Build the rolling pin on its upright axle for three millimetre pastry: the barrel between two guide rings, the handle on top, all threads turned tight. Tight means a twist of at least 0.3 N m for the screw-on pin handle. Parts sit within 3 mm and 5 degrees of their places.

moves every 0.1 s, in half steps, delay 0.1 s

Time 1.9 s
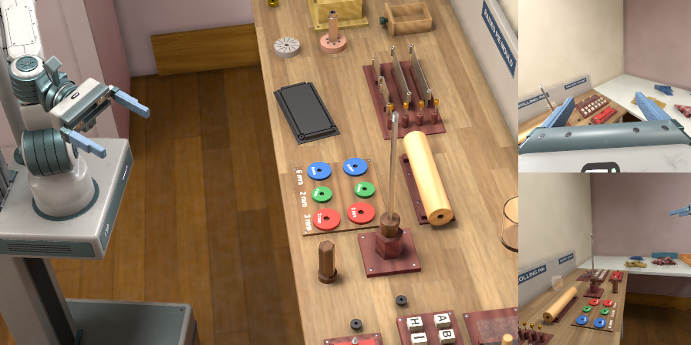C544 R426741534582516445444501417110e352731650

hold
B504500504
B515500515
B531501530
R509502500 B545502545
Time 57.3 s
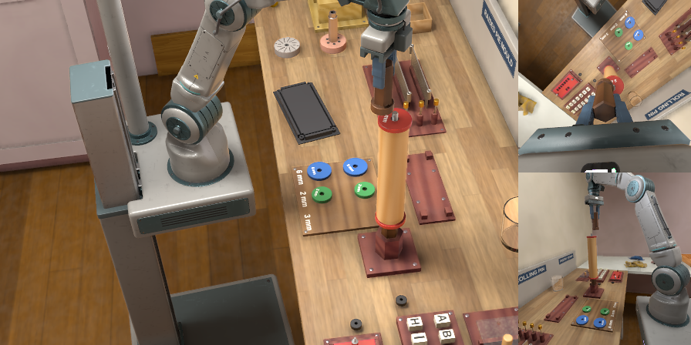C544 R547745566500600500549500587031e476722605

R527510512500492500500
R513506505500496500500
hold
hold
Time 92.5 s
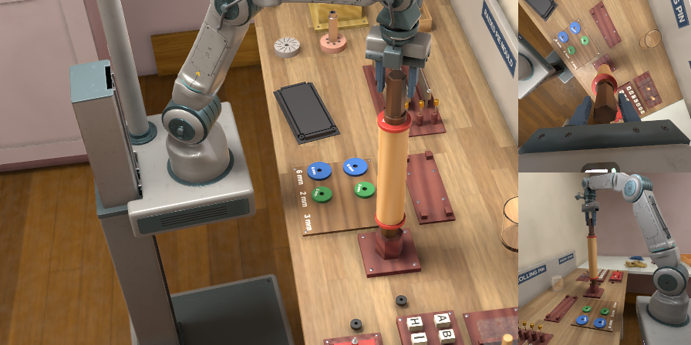C544 R550754568500600500599500484048e476721608

R500500500499406502500
R500500500499428502500
R500500500502460501500
R500500500
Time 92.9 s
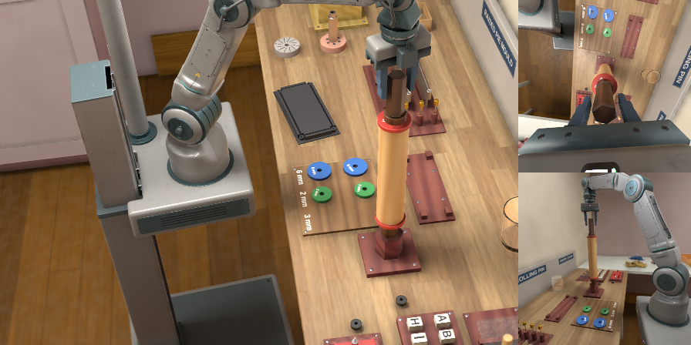C544 R550754568500600500590500544048e476722607

R500500500500498500500
hold
hold
R501500498500500500460
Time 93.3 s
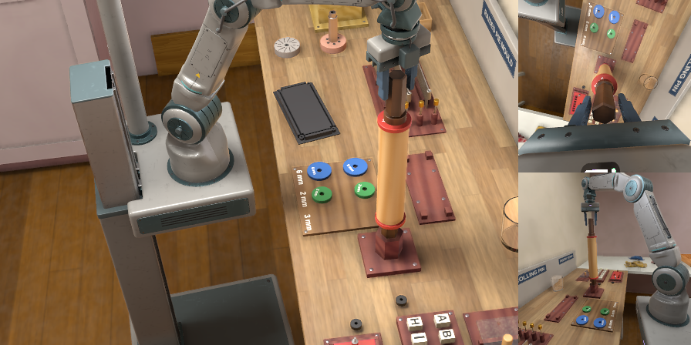C544 R550754568500600500589500546048e476722607

R501500498500504500460
R501500498500518500461
R500500500500536500500
R500500500500556500500
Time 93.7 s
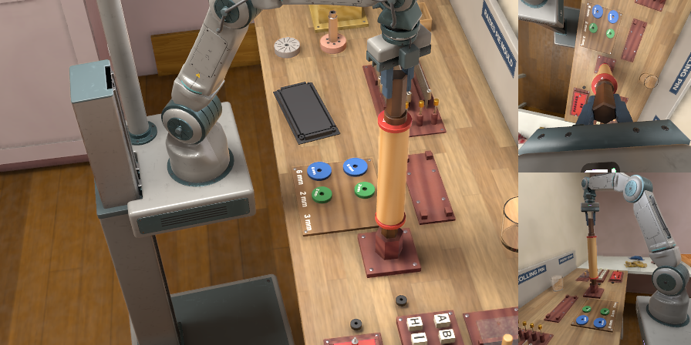C544 R550754568500600500592500539031e477722607

R500500500500568500500
R500500500500564500500
R500500500500550500500
R500500500500528500500
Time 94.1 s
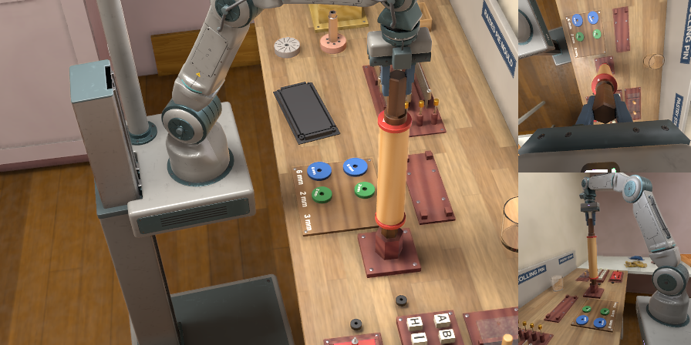C544 R550754568500600500600500496031e477722608

hold
hold
R500500500500518500500
R500500500500538500500e497500496
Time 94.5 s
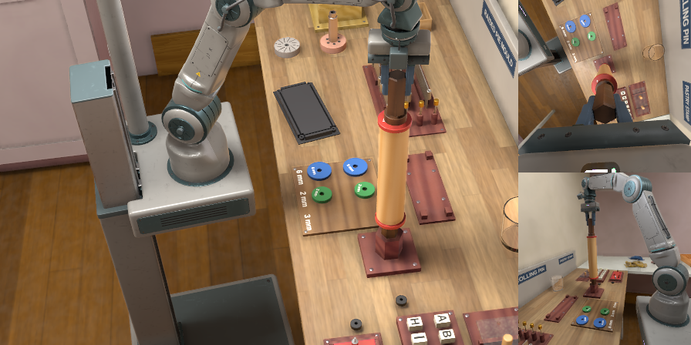C544 R550754568500600500599500487031e477722609

R500500500500556500500
R498500499500566500500
R500500500500562500500
R500500500500550500500
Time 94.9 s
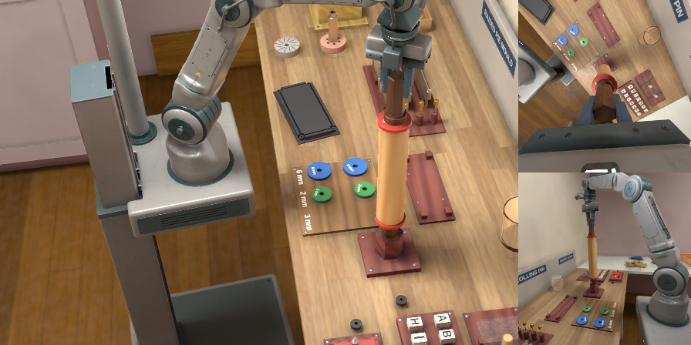C544 R550754568500600500585500448031e477722609

R500500500500528500500
hold
hold
R500500500500500500500
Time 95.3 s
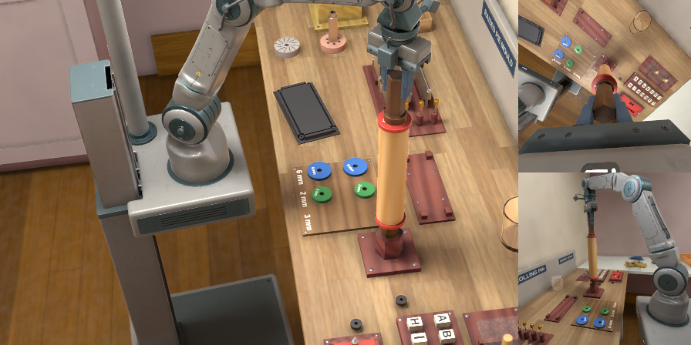C544 R550754568500600500575500434031e477722609

R500500500500504500500
R500500500500518500500
R500500500500536500500
R500500500500556500500
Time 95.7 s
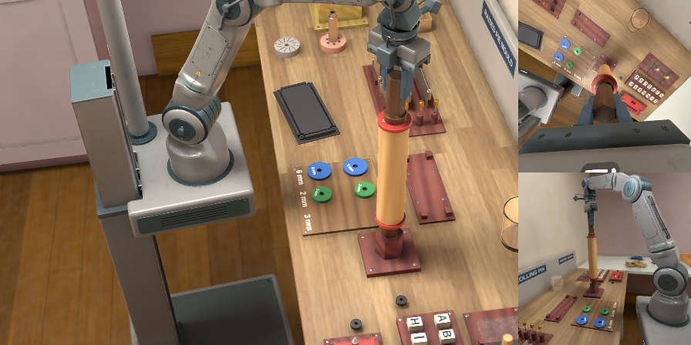C544 R550754568500600500566500425031e478722609

R500500500500568500500
R500500500500562500500
R500500500500548500500
R500498500500528500500
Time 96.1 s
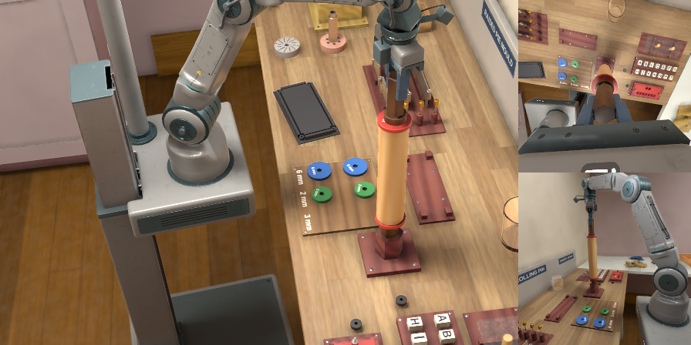C544 R550754568500600500529500404031e478722610

hold
hold
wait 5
R499496502500518500500
R499496502500538500500
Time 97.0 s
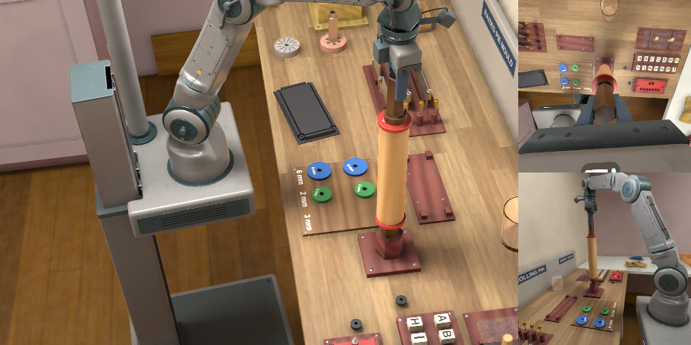C544 R550754568500600500524500403031e478722611

R499496502500558500500
R498496499500568500500
R499496502500564500500
R499496502500554500500
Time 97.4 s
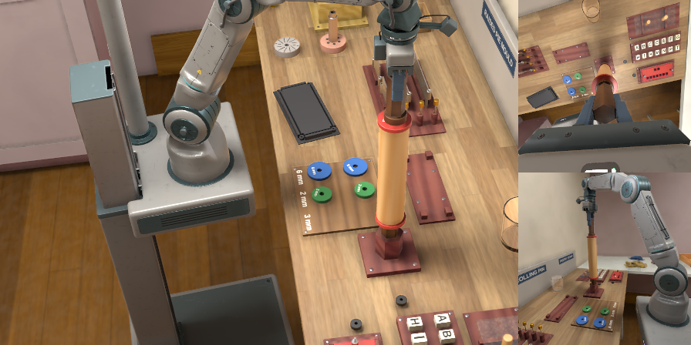C544 R550754568500600500484500401031e479722612

R499496502500534500500
hold
hold
R497496501500512500529
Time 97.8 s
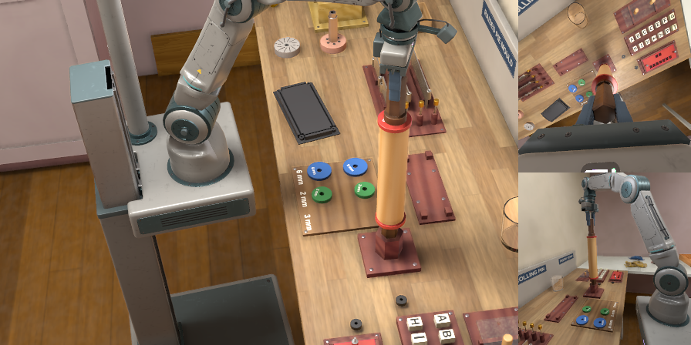C544 R550754568500600500470500405031e479722612

hold
R499498502
hold
hold
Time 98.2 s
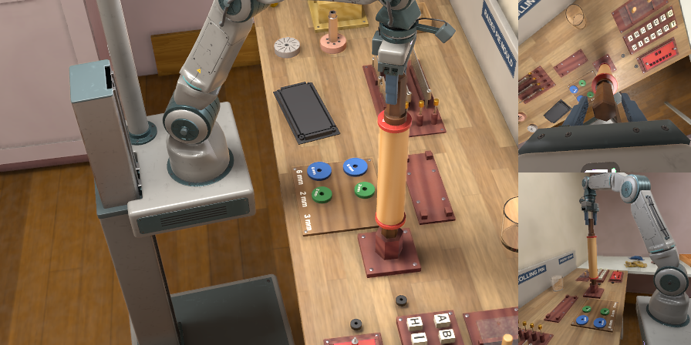C544 R550754568501600500466500406060e479722612

hold
R500498500
R500492500
R500482500
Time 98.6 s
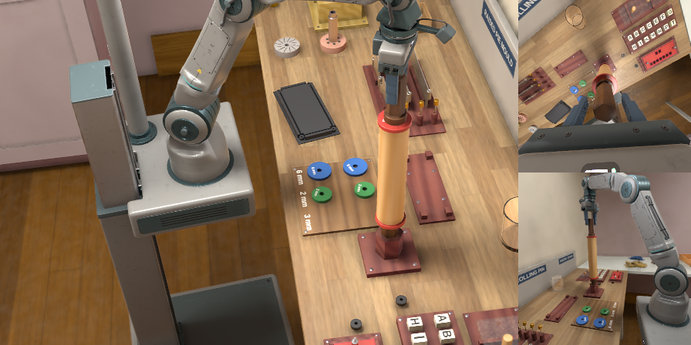C544 R550753568500600500465500406060e479722612

R495468502
R491458504
R478452511
R465454520
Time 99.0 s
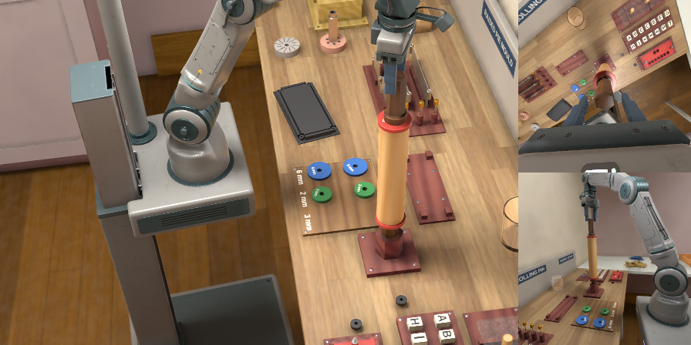C544 R548745569500600500465500406060e480723611

R452464526
R447474526
R457484520
R473492513
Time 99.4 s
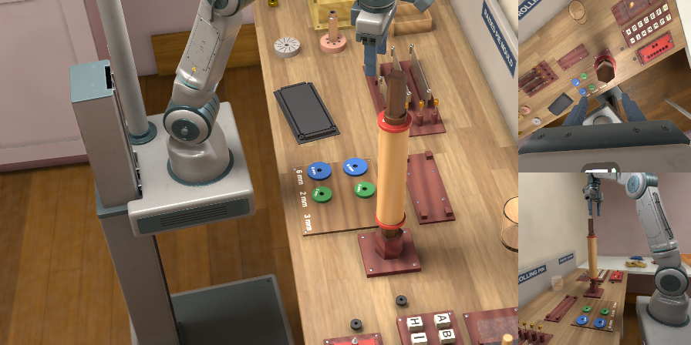C544 R538739574501600500465500406060e470718615

R487498507
hold
hold
hold
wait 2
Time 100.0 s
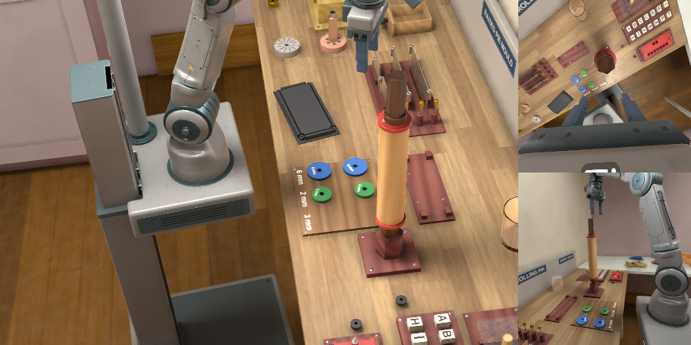C544 R537739575500600500465500406060e468718616

hold
R503500499
hold
hold
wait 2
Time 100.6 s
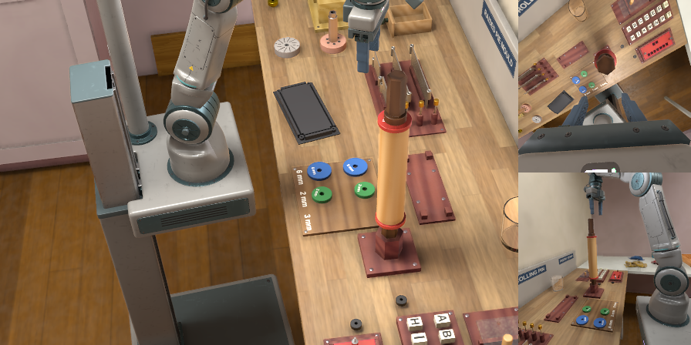C544 R537739574500600500465500406060e469718615

hold
hold
hold
hold
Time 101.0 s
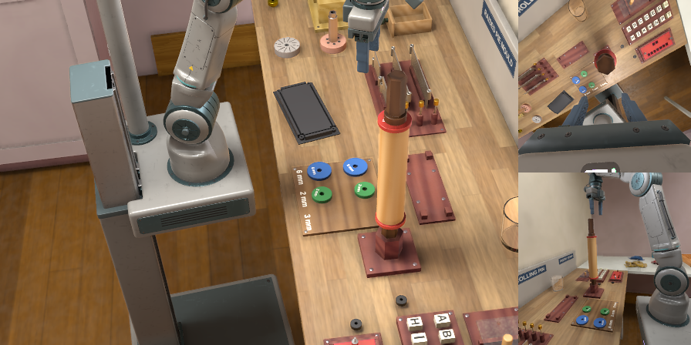C544 R537739574500600500465500406060e469718615

hold
hold
hold
hold
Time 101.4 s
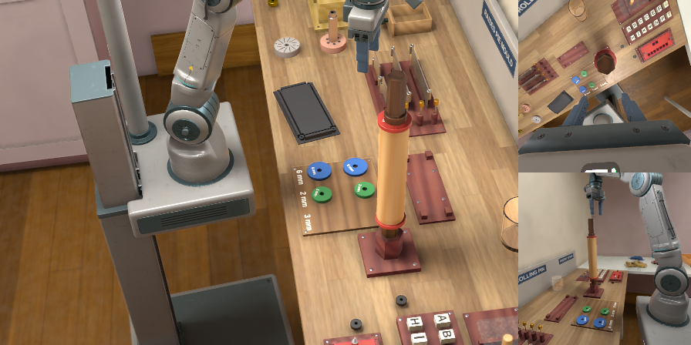C544 R537739574500600500465500406060e469718615

done
